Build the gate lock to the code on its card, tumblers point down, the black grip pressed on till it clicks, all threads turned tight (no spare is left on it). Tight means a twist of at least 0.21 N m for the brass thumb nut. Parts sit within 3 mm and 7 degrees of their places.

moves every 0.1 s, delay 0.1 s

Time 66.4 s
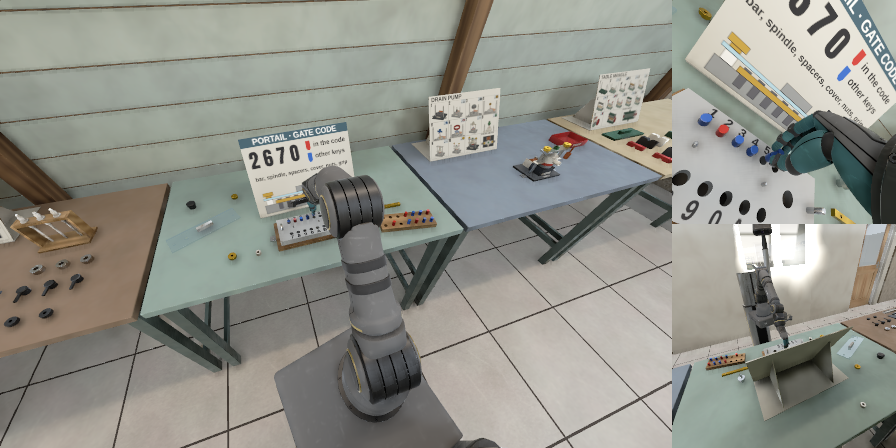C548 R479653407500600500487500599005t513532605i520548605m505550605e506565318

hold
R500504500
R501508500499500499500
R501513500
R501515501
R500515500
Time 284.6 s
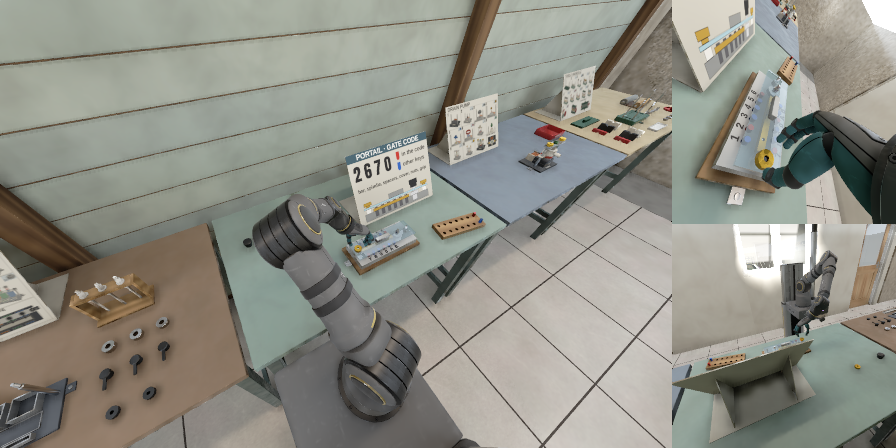C547 R520665379500600500599500513038t513514604i520564606m505565605e482572310

R501497500
hold
hold
B501497500
B505487500
B511472500
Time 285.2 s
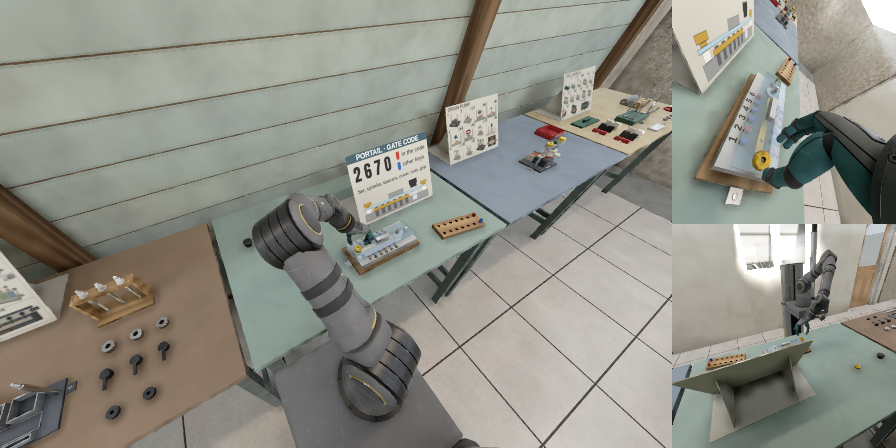C547 R520664379500600500599500512038t513514604i520564606m505565605e483571311

B516459500
B518454500
B516458500
B511470500
B507486500
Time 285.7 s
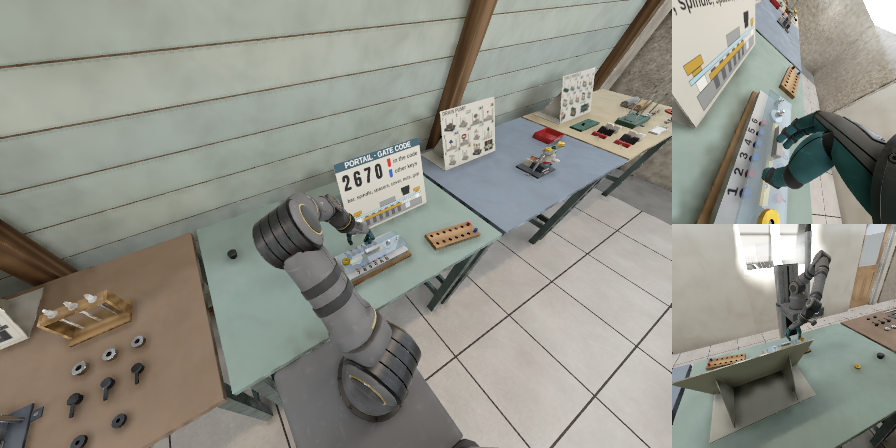C548 R519664378500600500599500512038t513514604i520564606m505565605e482572310

B513497500
B527501500
B541501500
B548500500
B544500500
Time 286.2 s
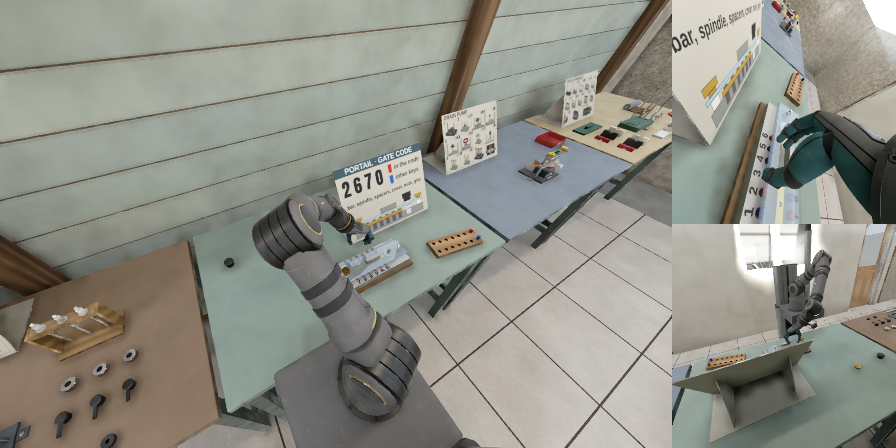C547 R520664379500600500599500512038t513514604i520564606m505565605e480572312

B531500500
B514500499
hold
hold
hold
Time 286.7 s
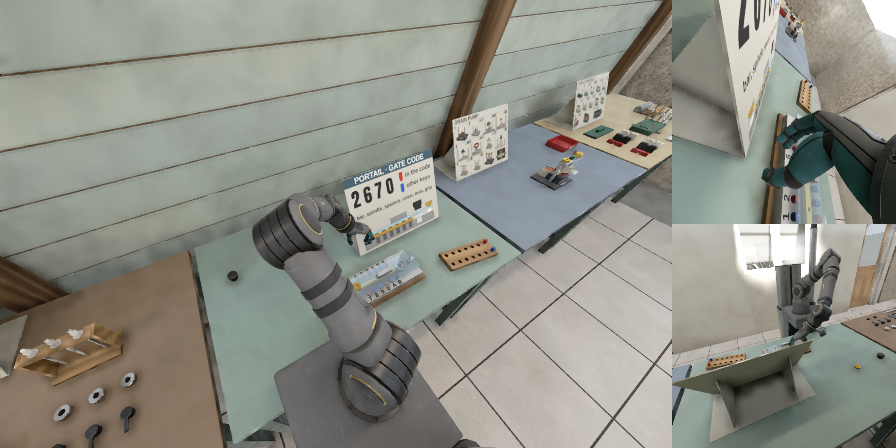C547 R520664378500600500599500512038t513514604i520564606m505565605e482571310

hold
R496500501500496500500i500501500
R491501500500492500500
R486501500500488500500
R483502500500485500500
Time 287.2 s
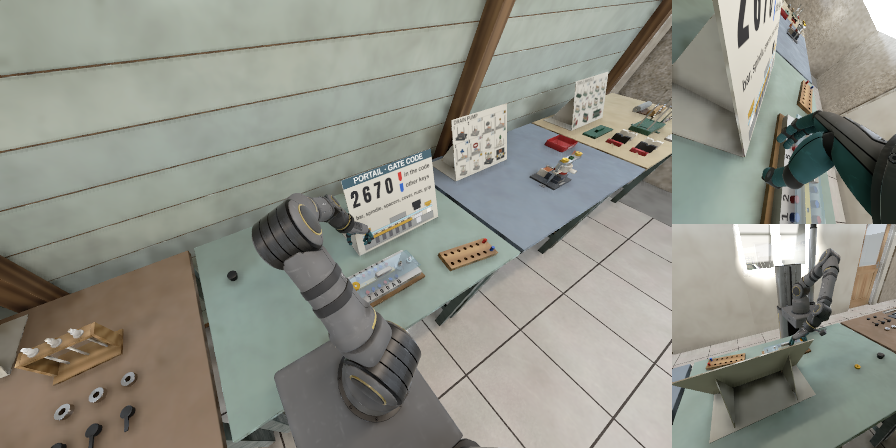C548 R518664379500600500599500517039t513514604i520565606m505565605e481571308

R479502501500482500500
R475503501500478500500
R472503501500475500500
R470504500500473500500
R470503501500473500500
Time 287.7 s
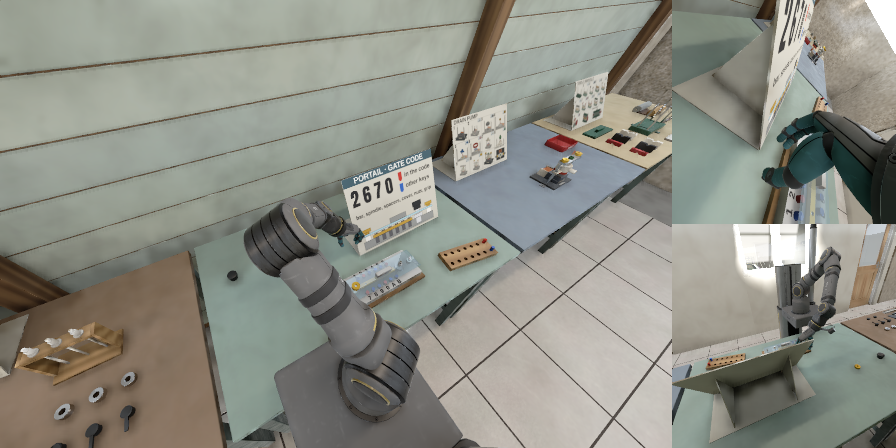C547 R509665379500600500591500542039t513514604i520565606m505565605e480569304

R470504500500473500500
R470504501500473500500
R470504500500473501500
R469503501500473500500
R470503500500473500500
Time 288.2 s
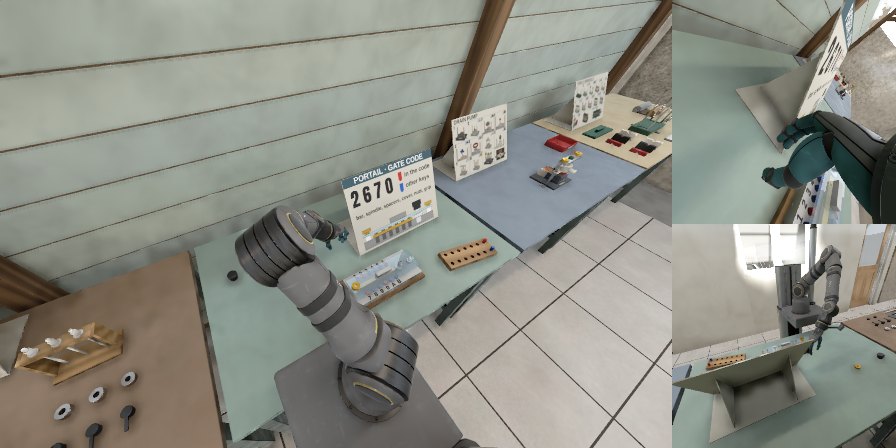C547 R498667379500600500569500572039t513514604i520565606m505565605e479567300

R469503501500473500500
R470504501500473501500
R470504501500473501500
R470504501500474501500
R470503501500474500500
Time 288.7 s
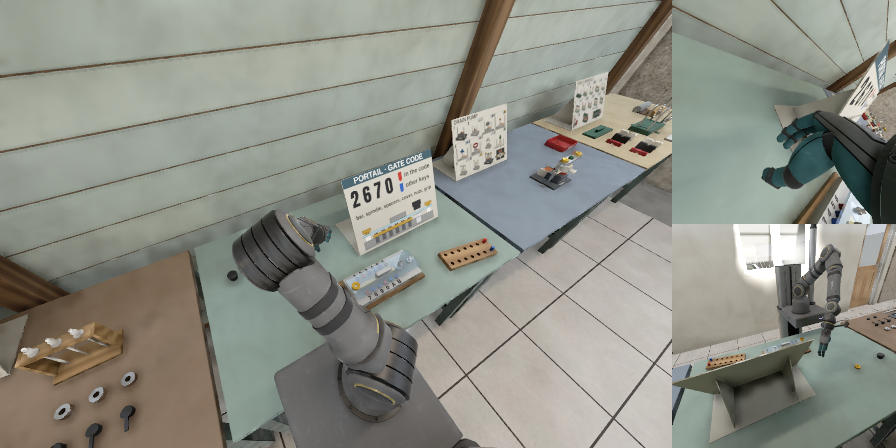C547 R486668379500600500539500592039t513514604i520565606m505565605e480566298

R470503501500473500500
R470503501500473500500
R470503500500473500500
R470503500500473500500
R470503501500473500500
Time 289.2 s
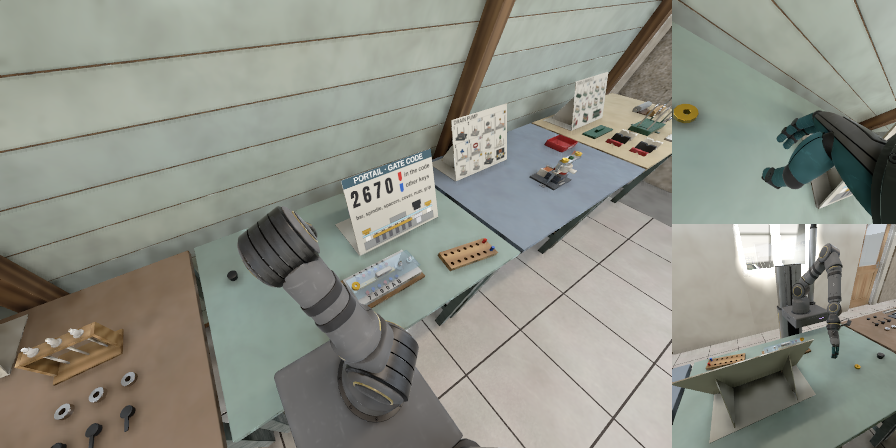C547 R474670379500600500504500600039t513514604i520565606m505565605e482565300

R470504501500473501500
R471504501499473501500
R473503501500473501500
R475503501500473501500
R478503501500473500500
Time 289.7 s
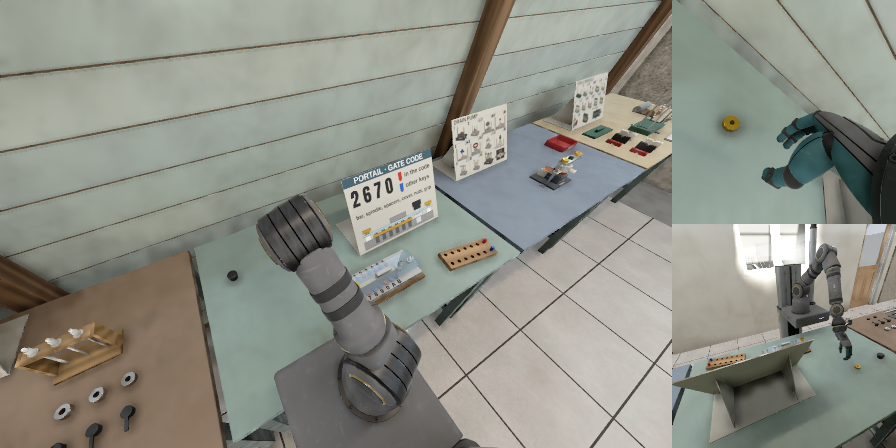C547 R462671379500600500468500595039t513514604i520565606m505565605e488565307

R480504500499473500500
R482503500499474500500e534504529
R484503500500475501500e537507530
R480504501500480501500e527511526
R478507501500486501500e516514522
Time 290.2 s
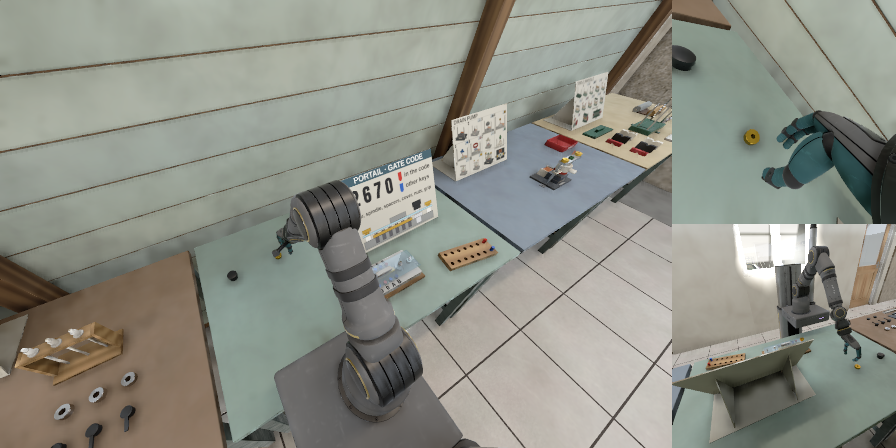C547 R454673379501600500437501578039t513514604i520565606m505565605e500567318

R478510501500492501500e500514514
R482513501e488513507
R488510501e486509502
hold
hold
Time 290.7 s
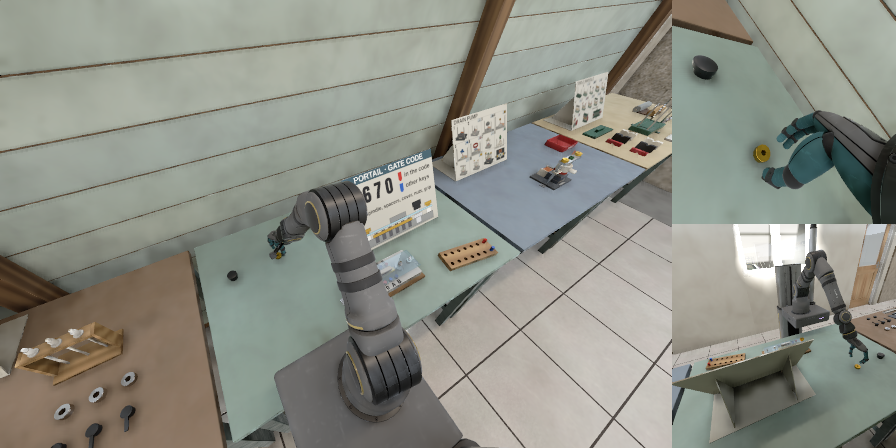C548 R447677380500600500430500571039t513514604i520565606m505565605e499571321

hold
hold
R496505503
R493512505
R492521505
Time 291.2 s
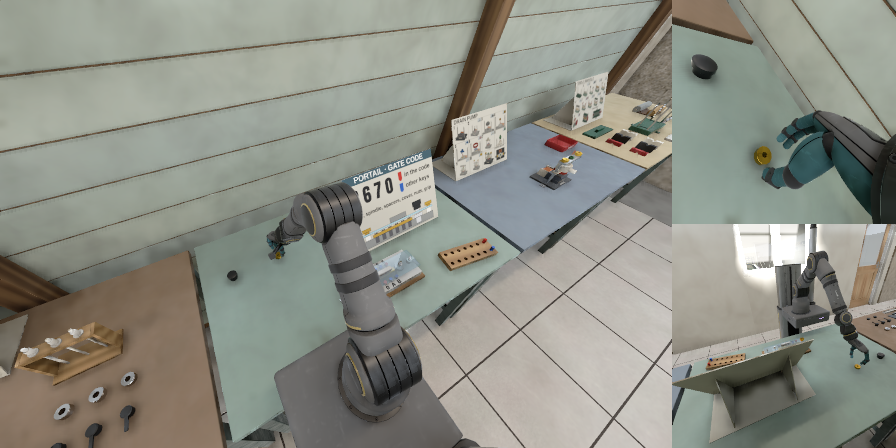C547 R446678380500600500430500571039t513514604i520565606m505565605e497572322

R494526504
R497525503
R499520502
R501512502
R501506501
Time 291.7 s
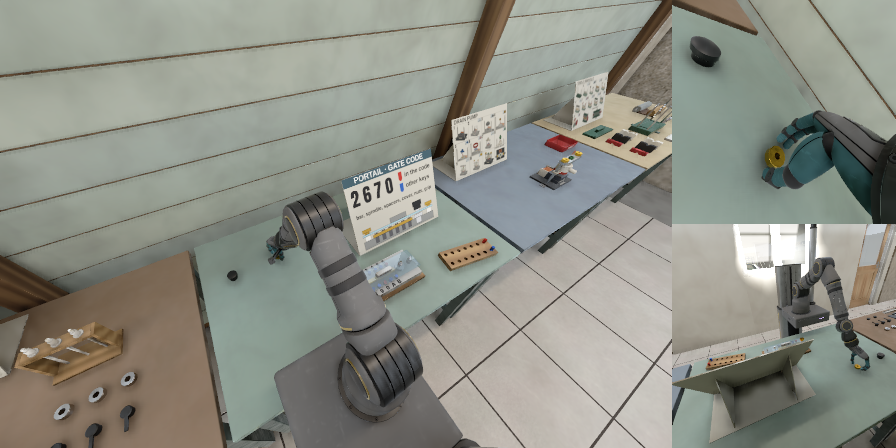C548 R445687381500600500430500571039t513514604i520565606m505565605e490579323

hold
hold
hold
Rt500504500i500494500m500495500
hold
Rt500504500m500495500
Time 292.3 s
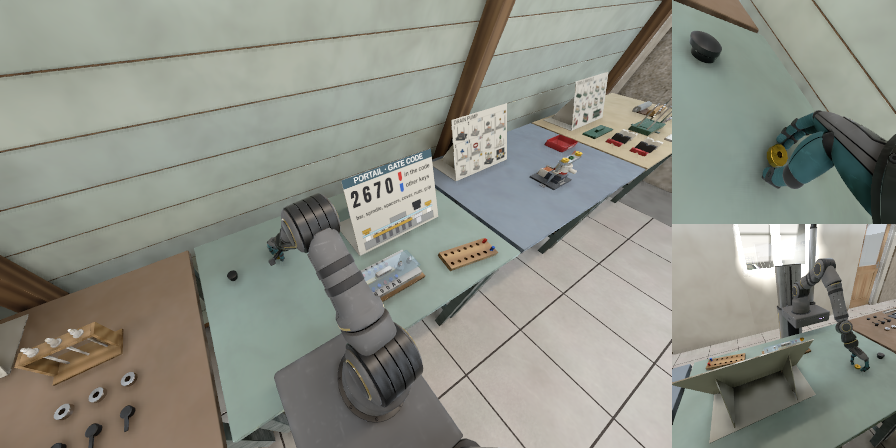C548 R445687381500600500430500571033t513516604i520561606m505562605e489579323

Rt500504500i500494499m500495500
Ri500494500m500495500
Rt500503500m500495500
Rt500503500i500496500m500495500
Rt500499500i500499500m500499500
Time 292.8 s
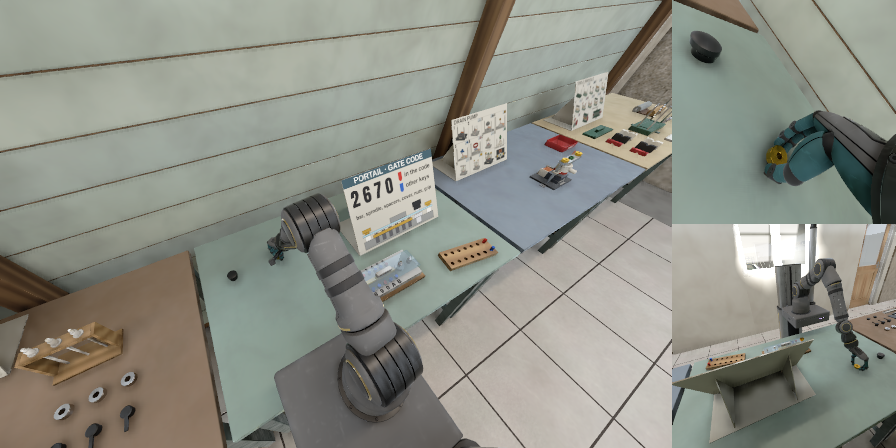C548 R445687381500600500430500571024t513519604i520555606m505556605e489579323

Rt500504499i500498499m500499499
Rt500508498i499496498m500497498
Rt501512497i499495498m500496498
Rt501510498
R501495500t501510498i500495499m500496499
R502486500
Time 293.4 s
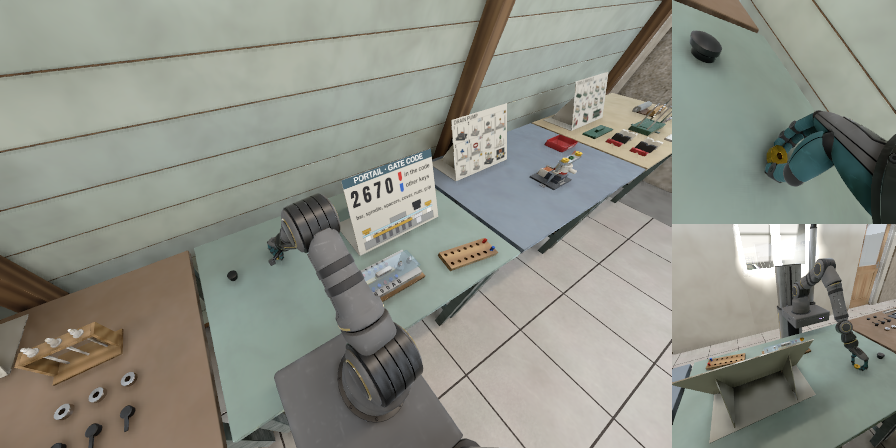C548 R445687381500600500430500571022t513520604i520554605m505555605e489579323

R509474499
R522461498m500495498
R537458497500504500500
R550464496500510500500
R559476494500516500500
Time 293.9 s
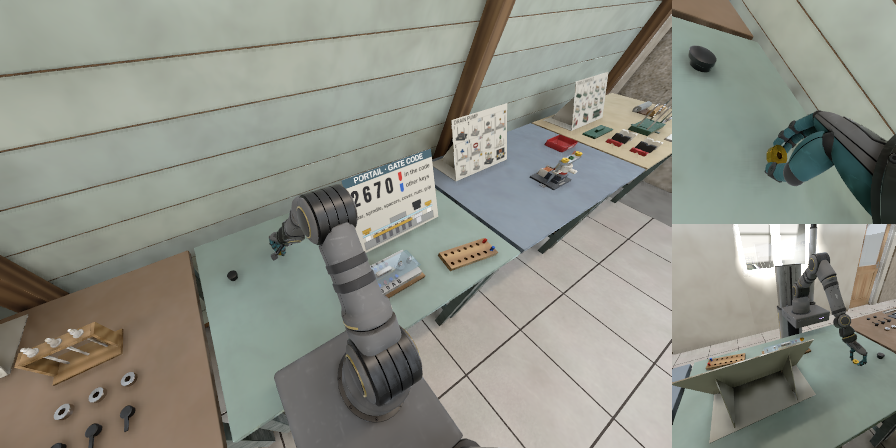C548 R451676381500600500431500573021t513521604i521554605m506555605e500569320

R566486493500519500500
R572492493500520500500
R575494493500519500500
R577495493500518500500
R576496493499518500500
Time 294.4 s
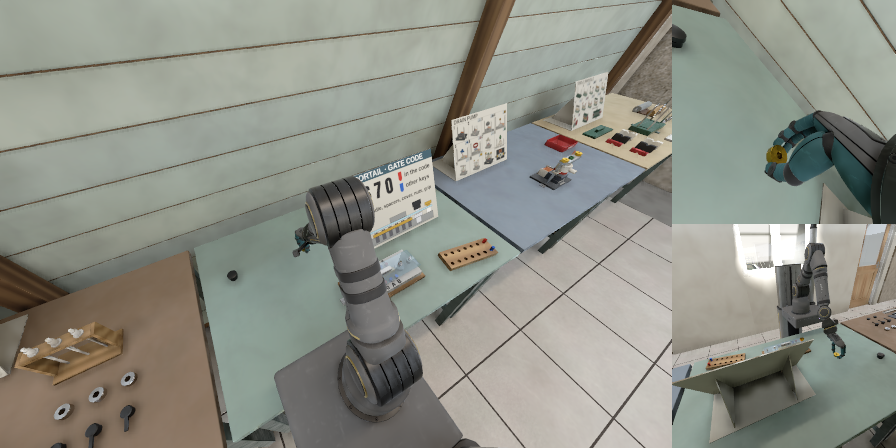C547 R477671378500600500450499587021t513521604i521554605m506555605e503560311

R576496493499518499500
R576496493499517499500
R576496493500517499500
R576496493500517500500
R575496493500518500500e518496498
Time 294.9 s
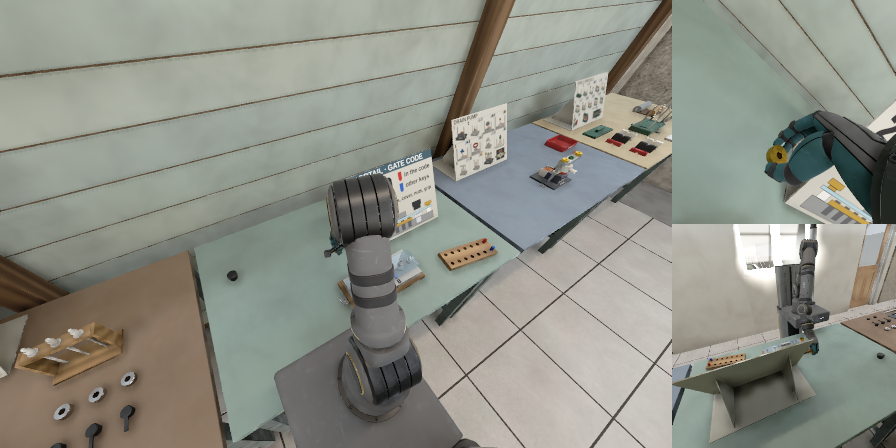C547 R507669375500600500472500596021t513521604i521554605m506555605e511557309

R575496493500518500500
R575495493499517500500
R576495493500517499500
R575495493500518499500
R574496493500520499500
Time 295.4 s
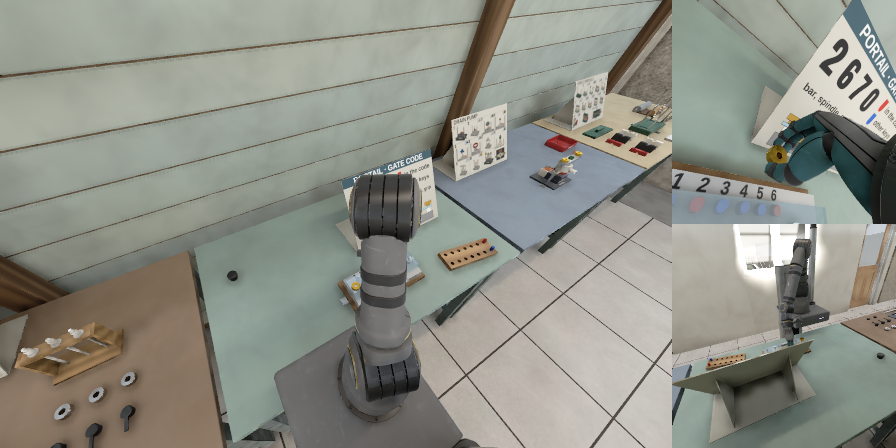C547 R536668373499600500495500600021t513521604i521554605m506555605e519556309

R568498494500519500500
R562499494500516500500
R551501495500511500500
R538503496
R524504498
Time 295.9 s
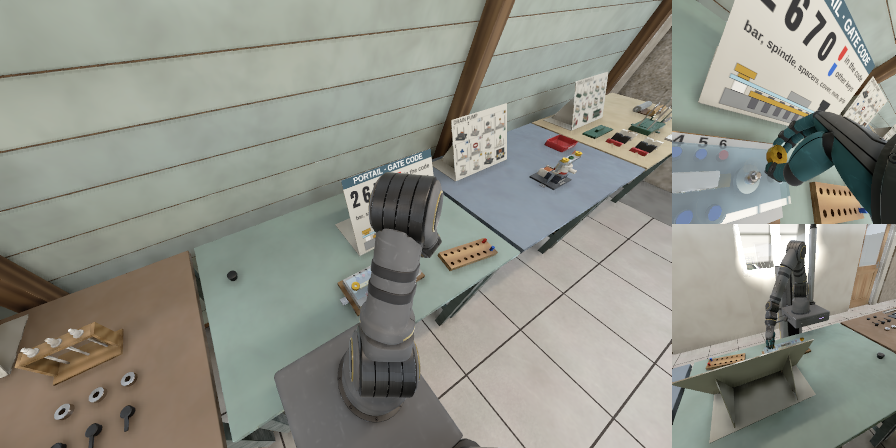C547 R561667370499600500517500599021t513521604i521554605m506555605e526559312

hold
R505501500
hold
hold
hold
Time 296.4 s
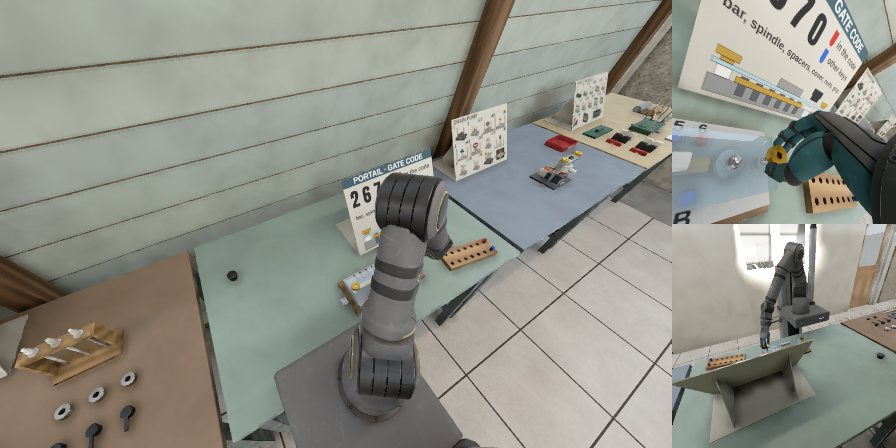C547 R565668370500600500518500598021t513521604i521554605m506555605e527560313

hold
hold
hold
R499500501
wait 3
R500499501499501501500
R500501501498501501500t502510498i498494499
R500506501
R500513501499500501500
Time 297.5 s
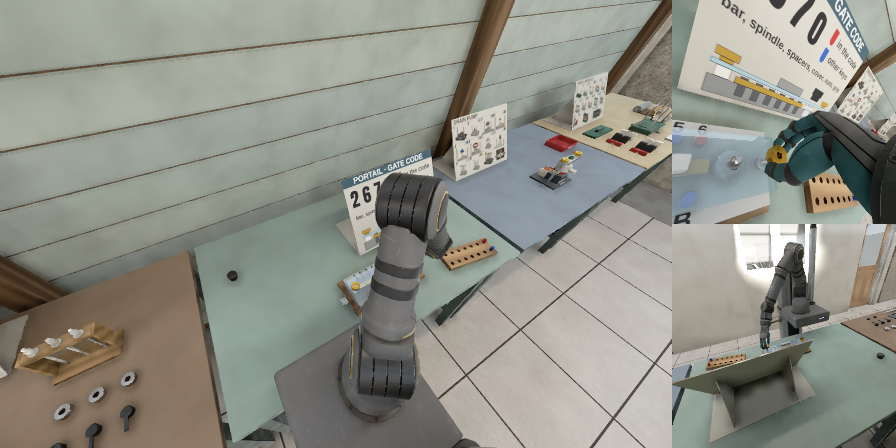C547 R565669370499600499519501598021t514521604i520554606m506555605e527560313

R500512501
hold
R500503500
hold
R499500500
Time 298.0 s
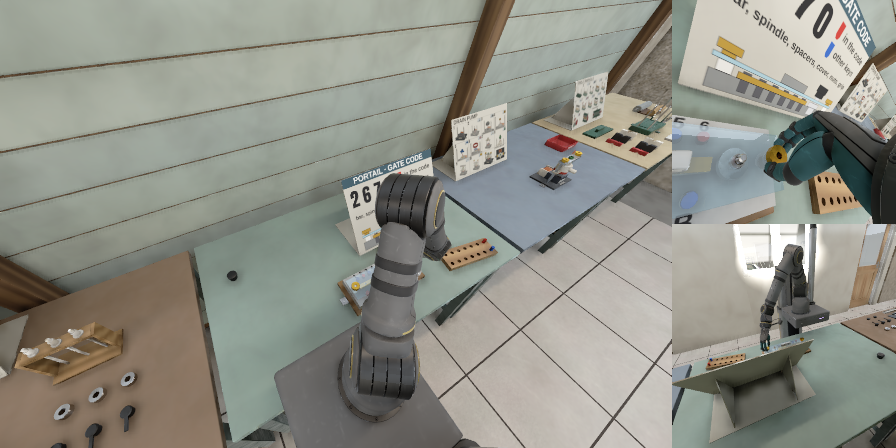C548 R565672370498600499518501598021t514521604i519554606m506555605e527562316

hold
R499500500499504500500t500514496i499492497m499494498
R499500500499511500500t500515496
R499500500499524500500
R500500500499537499500
R500500500499550499500
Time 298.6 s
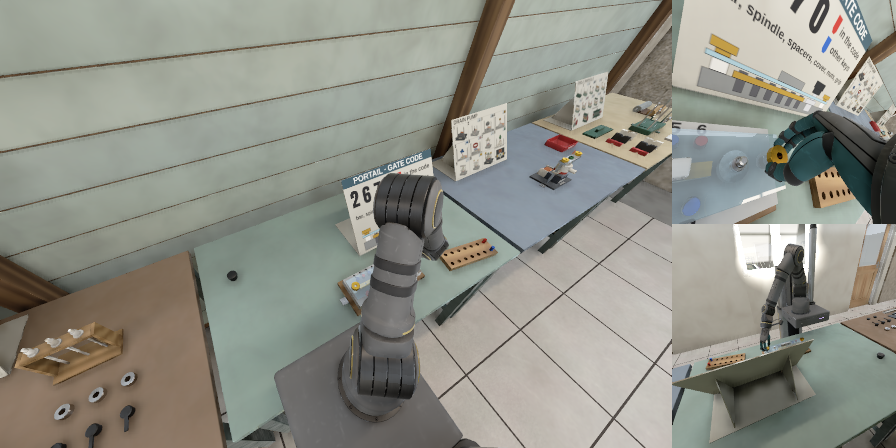C547 R565672370498600498532502595021t513521604i520554605m505555605e524561316

R500500500498562499500
R500500500498570499500
R499499500498575498500e442529519
R499499500499577498500
R499499500499577497500
